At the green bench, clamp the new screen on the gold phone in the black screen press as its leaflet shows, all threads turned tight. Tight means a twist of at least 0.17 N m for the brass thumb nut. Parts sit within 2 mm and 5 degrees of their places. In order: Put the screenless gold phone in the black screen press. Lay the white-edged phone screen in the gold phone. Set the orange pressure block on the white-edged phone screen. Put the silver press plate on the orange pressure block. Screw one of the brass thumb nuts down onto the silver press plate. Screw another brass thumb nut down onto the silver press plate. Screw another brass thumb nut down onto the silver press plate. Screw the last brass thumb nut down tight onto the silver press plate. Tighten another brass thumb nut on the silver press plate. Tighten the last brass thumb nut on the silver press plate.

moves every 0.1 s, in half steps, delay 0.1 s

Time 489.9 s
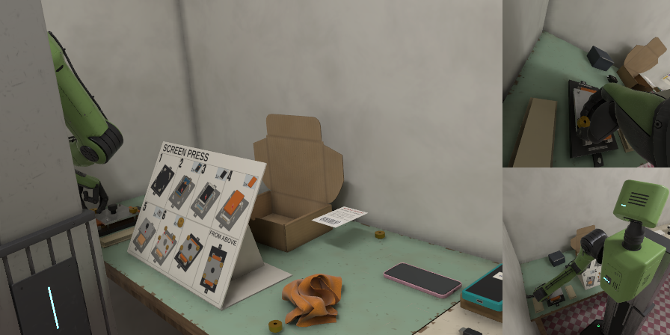C516 R366627619502600501599498516023t516528625i524566625m507566625r490542558e396567568

Rm500502500r500499505
Rt500498500r500499505
Rr500499505
hold
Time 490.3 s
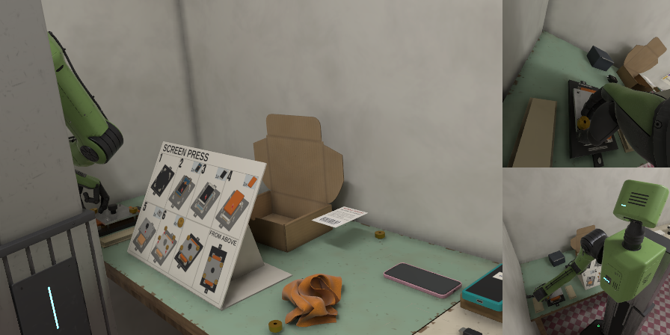C516 R366627619502600501599498516031t515524625i523569626m507569625r490541562e397567568

R498496501r500500502
R500490500503496501500r500500501
R500482500503494503500t500501500r500500501
R501474497505490502500
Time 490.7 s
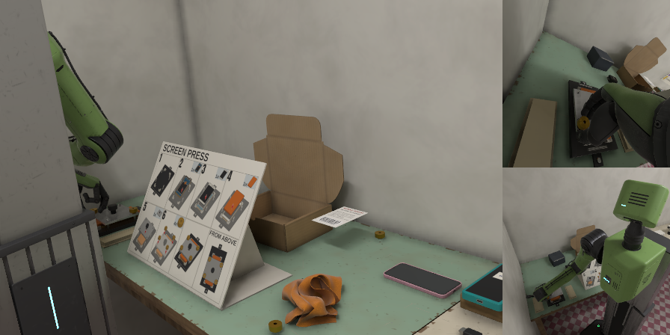C516 R366626619501600501599499517031t515524625i523569626m507569625r490540565e397567568

R501468497508488504500
R501466497508486504500
R500474500506490504500
R500488500
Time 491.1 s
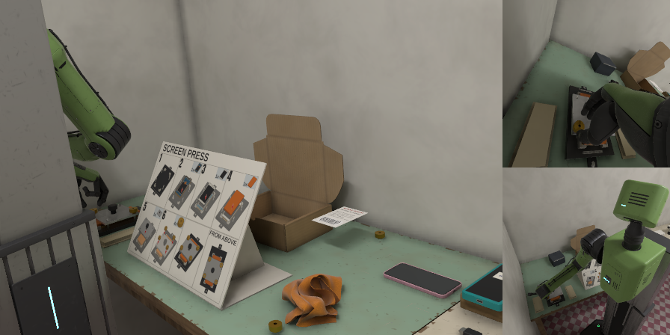C516 R366620618498600506597500525030t515525625i523569626m507569625r490540566e403565568

hold
R500500500500500500500
hold
hold
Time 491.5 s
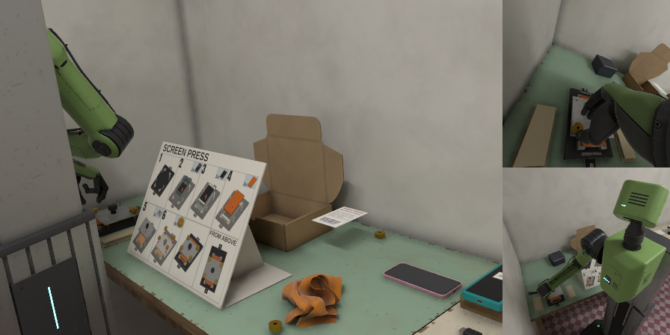C516 R366619619498600507596500527030t515525625i523569626m507569625r490540566e404564568

R518494509503496497500t500498500i500501500m500502500
R537486521508494493500
R558476535513488487500i500501500m500501500
R570466544516484484500
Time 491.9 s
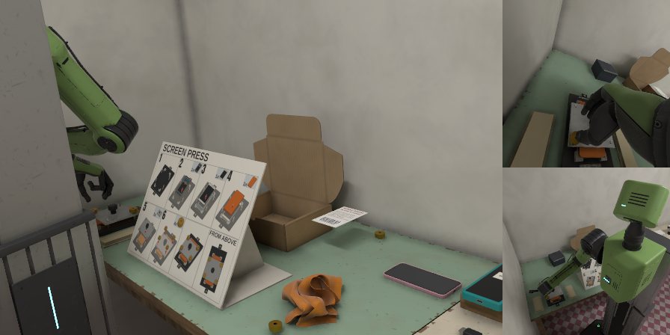C516 R371617621501599511596496529033t515523625i524570626m507571625r490540566e407562569

R576458548517480482500
R570452550517478482500
R562446553517472482500
R554440553516466480500
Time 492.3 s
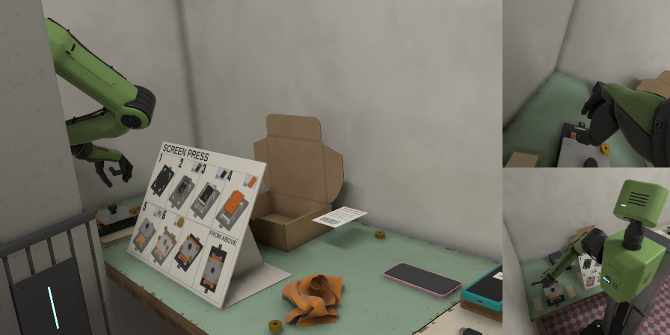C516 R386608632511597523589480542033t515523625i524570626m507571625r490540566e420549576

R540434554513458477500
R522434552509452476500
R499442540503446478500
R482456527499446479500
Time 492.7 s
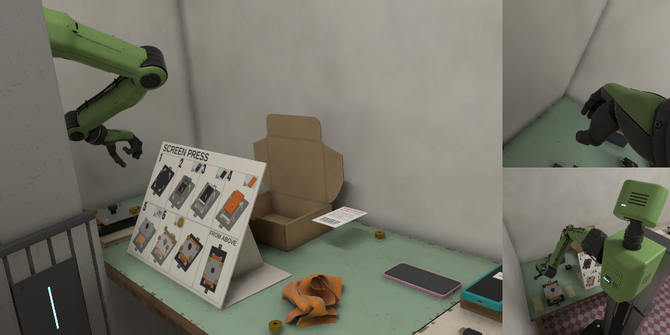C516 R394595643516592535567463564033t515523625i524570626m507571625r490540566e429526589

R475474513494458483500
R476488504494470487500
R485496499
R496498499499494498500
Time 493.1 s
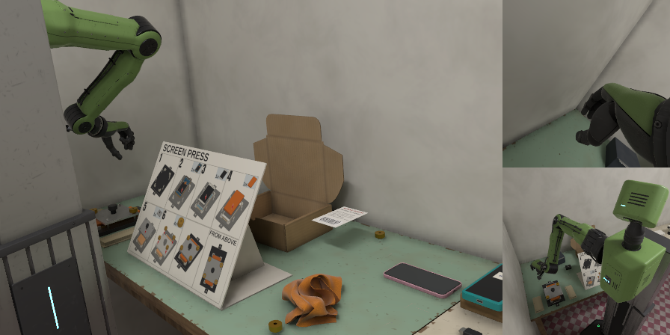C516 R389590646516592537542460581033t515523625i524571626m507571625r490540566e425507602

hold
R502500499500500500500
hold
R499490498e503494497
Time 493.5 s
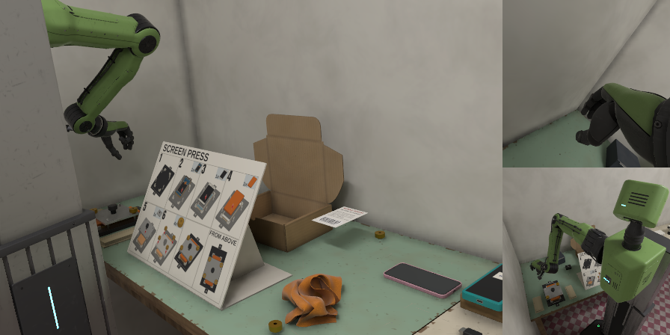C516 R389590646516592537542460582033t515523625i524571626m507571625r490540566e424505604

R499472498e501476497
R500456500e500458500
R502448499e499450503
R500448500e499450503
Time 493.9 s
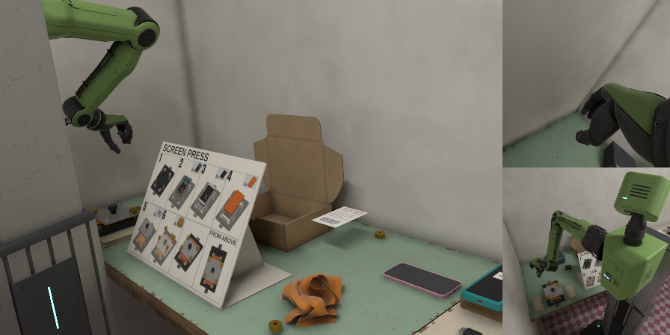C516 R389584646516592537542460582033t515523625i524571626m507571625r490540566e424501603

R500458500e502458499
R500474500e501474497
R500492500
hold
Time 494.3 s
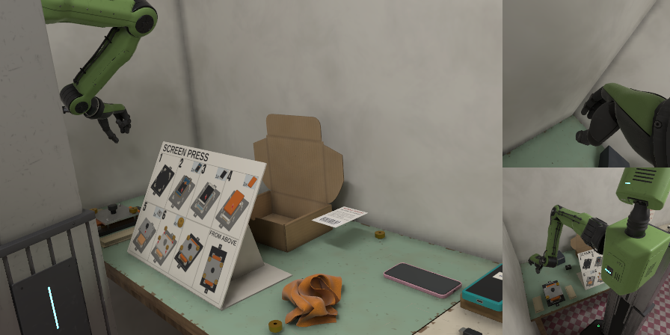C516 R389577646516592537542460582033t515523625i524571626m507571625r490540566e424492603

hold
hold
hold
B499500498
B496500492
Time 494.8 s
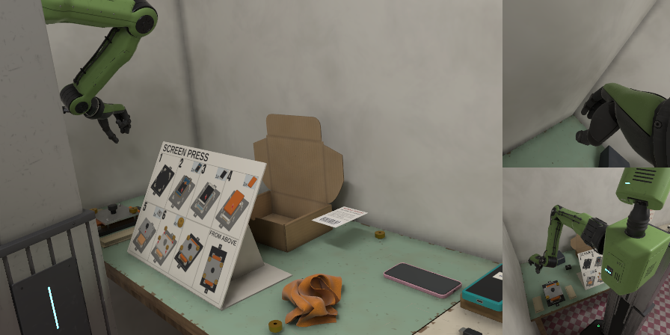C516 R389577646516592537542460582033t515523625i524571626m507571625r490540566e424492603

R502500499 B491500482
B486500472
B481501463
R505498496 B477501454
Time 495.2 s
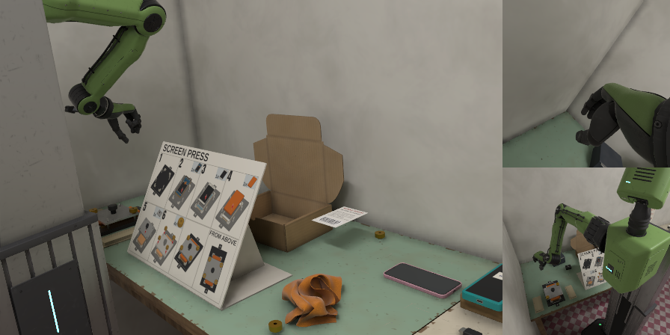C516 R400577641518592536546460579033t515523625i524571626m507571625r490540566e431492598

B473501447
B470502441
R501500497 B466502433
B464502428
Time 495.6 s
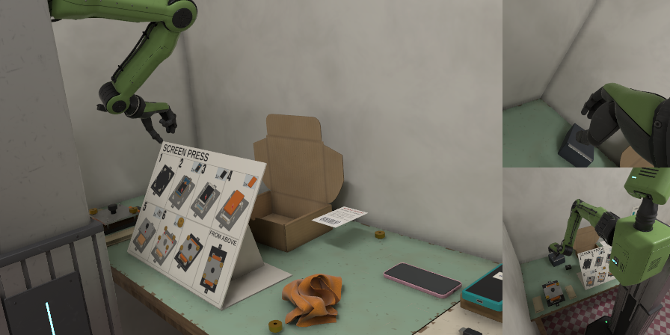C516 R431577625523592532558460571033t515523625i524571626m507571625r490540566e453492580

B461503423
R500498497 B459503418
B457503416
B457503416
